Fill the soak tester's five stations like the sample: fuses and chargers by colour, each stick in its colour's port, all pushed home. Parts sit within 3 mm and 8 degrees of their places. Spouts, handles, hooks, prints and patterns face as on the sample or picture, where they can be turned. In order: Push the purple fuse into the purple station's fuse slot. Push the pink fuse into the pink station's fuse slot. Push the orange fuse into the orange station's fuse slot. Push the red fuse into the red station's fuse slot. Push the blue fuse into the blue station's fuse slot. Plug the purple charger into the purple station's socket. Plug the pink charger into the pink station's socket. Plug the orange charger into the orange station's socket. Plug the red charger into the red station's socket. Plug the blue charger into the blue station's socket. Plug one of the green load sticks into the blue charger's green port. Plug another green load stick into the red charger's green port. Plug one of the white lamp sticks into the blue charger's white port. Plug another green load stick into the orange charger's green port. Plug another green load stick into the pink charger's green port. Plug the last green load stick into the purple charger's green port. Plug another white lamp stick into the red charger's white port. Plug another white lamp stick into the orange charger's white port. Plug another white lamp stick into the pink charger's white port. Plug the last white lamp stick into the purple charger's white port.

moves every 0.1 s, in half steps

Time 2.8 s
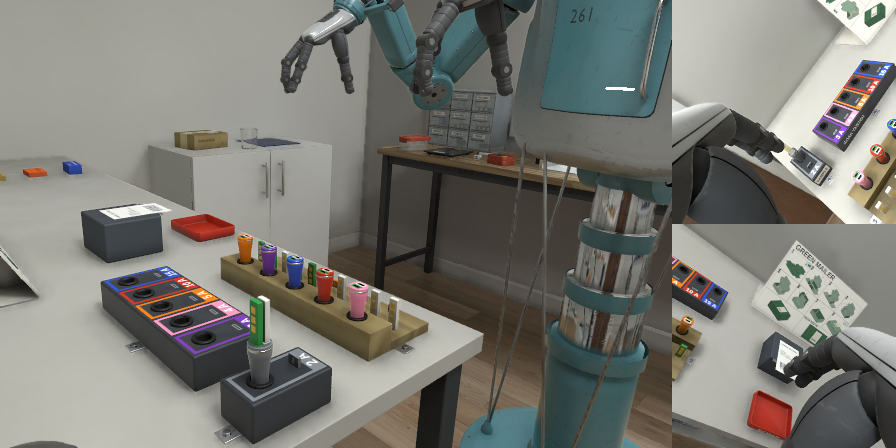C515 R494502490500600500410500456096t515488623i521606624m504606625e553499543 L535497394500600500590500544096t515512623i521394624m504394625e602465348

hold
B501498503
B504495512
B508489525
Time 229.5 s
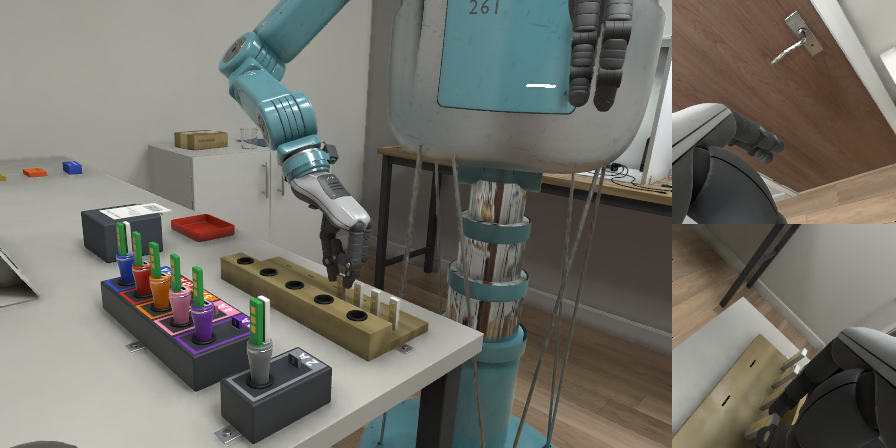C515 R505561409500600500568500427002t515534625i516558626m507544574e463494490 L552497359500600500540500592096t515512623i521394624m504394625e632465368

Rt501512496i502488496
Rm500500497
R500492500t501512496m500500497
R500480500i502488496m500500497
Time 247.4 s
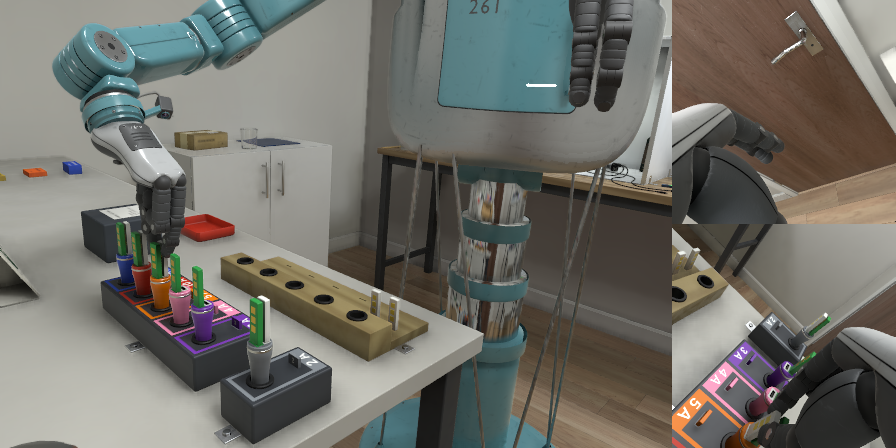C515 R452545389501600500571500429000t515536624i517557625m507545563e455482468 L552497359500600500540500592096t515512623i521394624m504394625e632465368

R501506502500522500500
R500506503500524500500i501488496
R500506503500524500500t504512497
R500506503500522500500
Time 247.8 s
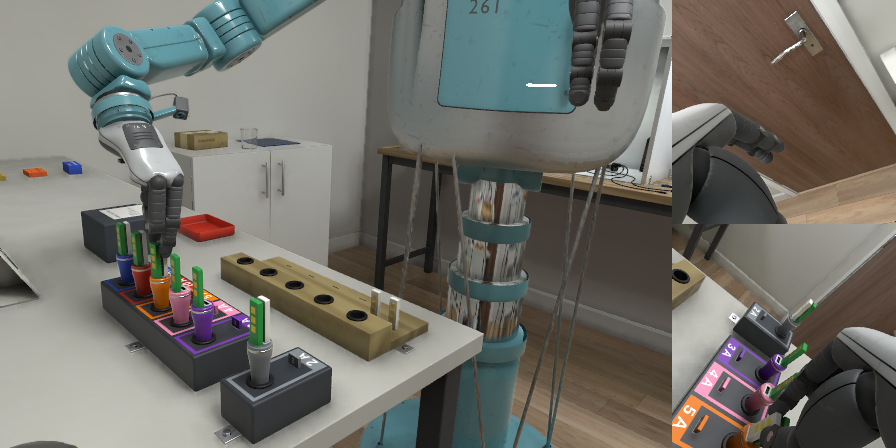C515 R452545389501600500557499418001t513535624i516557625m507545562e455482473 L552497359500600500540500592096t515512623i521394624m504394625e632465368

hold
hold
hold
R500506500502510499500
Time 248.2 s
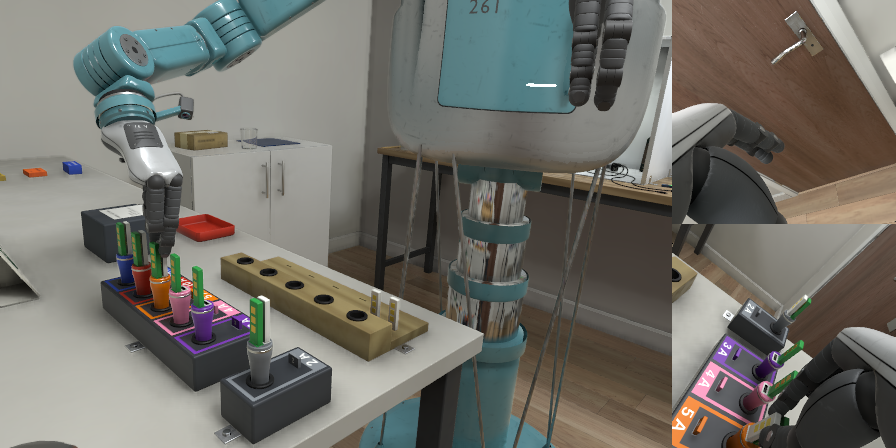C515 R452545389501600499554499416001t513535624i516557625m507545562e454482475 L552497359500600500540500592096t515512623i521394624m504394625e632465368

R500506500502518499500
R501506502500522500500
R500508503500520500500
hold
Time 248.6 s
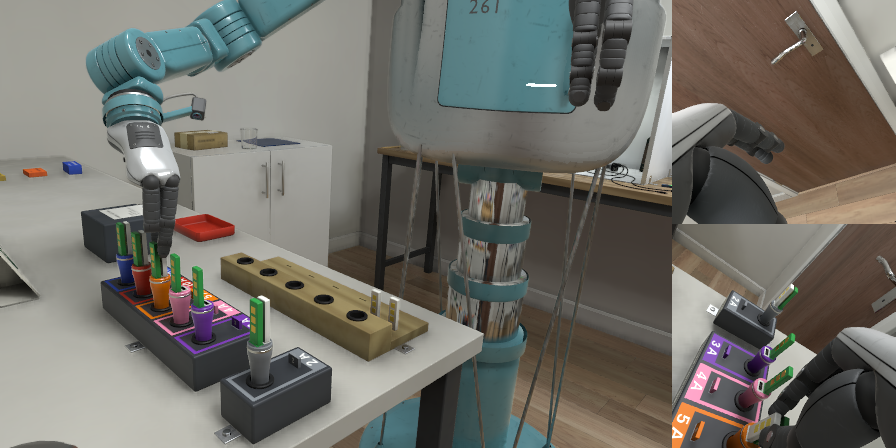C515 R452545389501600499542499409001t513535624i516557625m507545562e454482478 L552497359500600500540500592096t515512623i521394624m504394625e632465368

hold
Rt506513496i502489496
hold
hold
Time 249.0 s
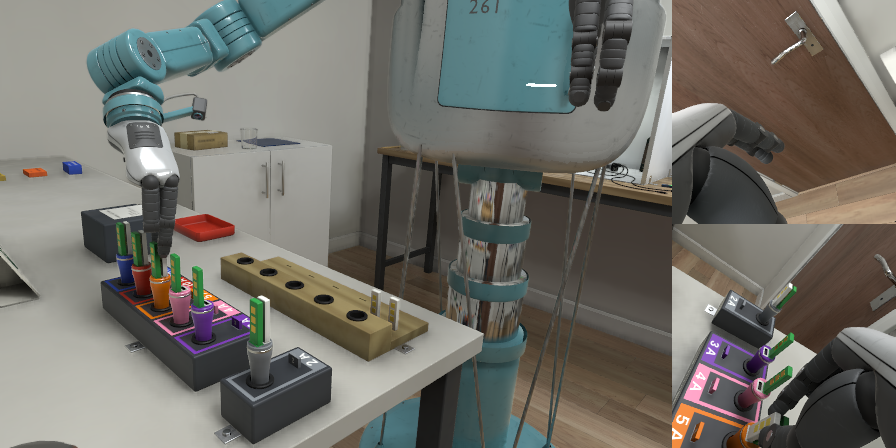C515 R452545389501600499541499409001t514535624i516557625m507545562e454482478 L552497359500600500540500592096t515512623i521394624m504394625e632465368

R501506502t503506498i501494498
R501504502t499500500i499500500
Rt500499500i500501500
R498502501t500498500i499502500
Rt501498500i500502500
R500498500500502500500t501497500i500502500
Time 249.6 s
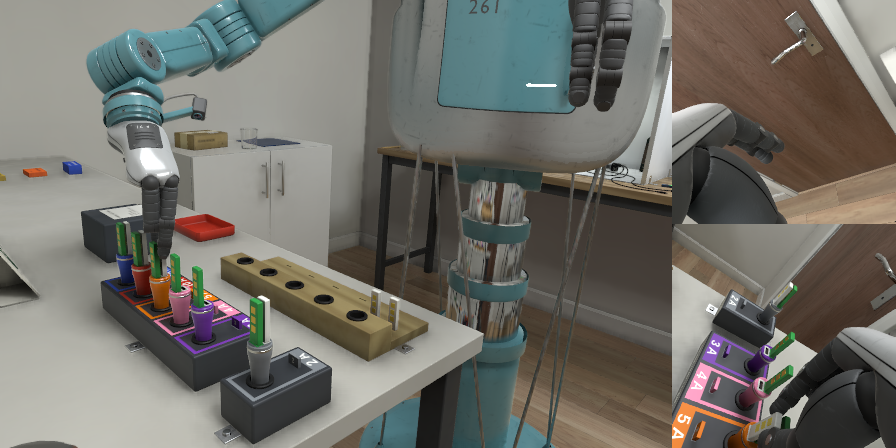C515 R452545389501600500541499409005t513532624i516560626m507545562e454482478 L552497359500600500540500592096t515512623i521394624m504394625e632465368

R502486499t500498500i500502500
R506474501500500500500t500499500i499502500m500500502e487484507
R528472504500496500500t501500500m500500504
R555478507500494500500m500499508
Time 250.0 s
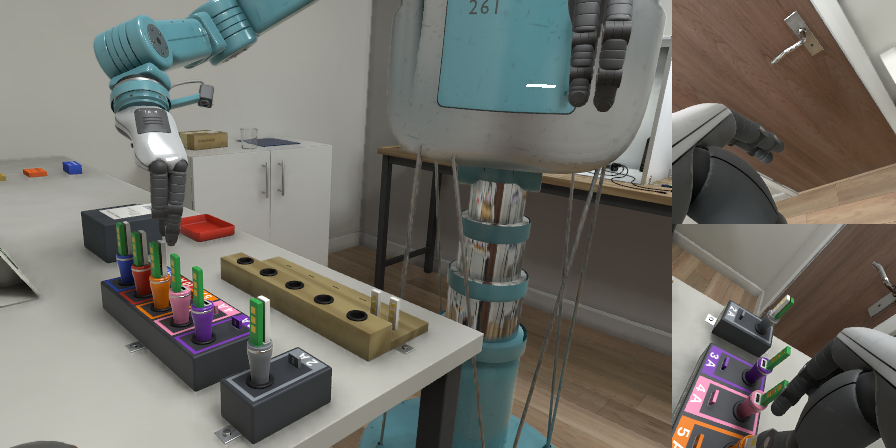C515 R456540390501600500542499409007t514531624i515562626m507545565e452480480 L551497359500600500540500592096t515512623i521394624m504394625e632465368

R583486512500492500500m500499505
R598492513500488500500t501500500
R605500515500486500500m499500502
R608504516500486500500
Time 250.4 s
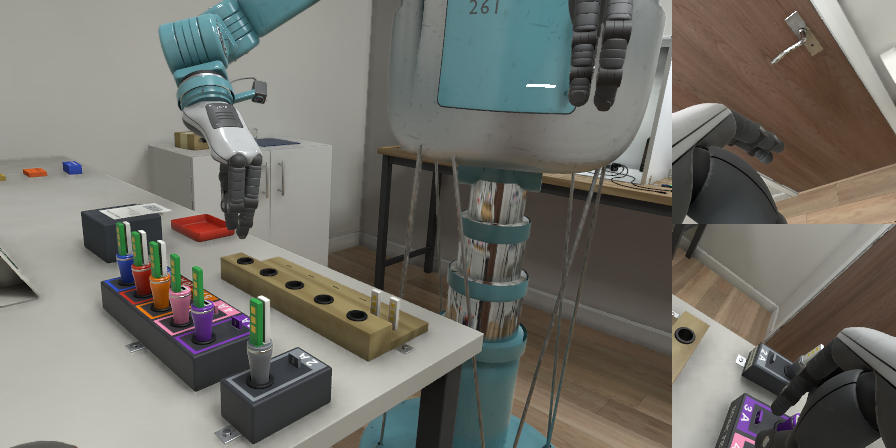C515 R476539393500600500550500413007t515531624i515562626m506544570e452481483 L552497359500600500540500592096t515512623i521394624m504394625e632465368

R608508516500488500500m500500502
R608512516500488500500m500500502
R607518514500486500500m500500502
R604526514500486500500m500500502
